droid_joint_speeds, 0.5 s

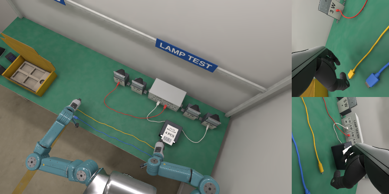R joints 126 16 -95 128 60 -97 73, 490 -35 74, 22 -37 -90, 87 50 0, 20, tips 17 23 107, 17 71 107, 6 44 74. L joints 141 124 -104 125 56 -74 1, 387 607 46, -6 42 -90, -99 -14 0, 16, tips 17 -26 106, 17 -69 108, 6 -44 74. Torso joints 87. Base. Camera 295 53 1289, 33 15 -93, 57 -82 6

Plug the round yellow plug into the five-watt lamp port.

[-0.07, -0.04, -0.14, 0.04, -0.13, 0.01, 0.14, 0.79, 0.000, 0.000, 0.000, 0.000, 0.000, 0.000, 0.000, 0.000, 0.000, -0.02, 0.02, 0.00, -0.03, -0.01, 0.03, -0.03, 0.83, 0.000, 0.000, 0.000, 0.000, 0.000, 0.000, 0.000, 0.000, 0.000, 0.000, 0.000, 0.000, 0.000]
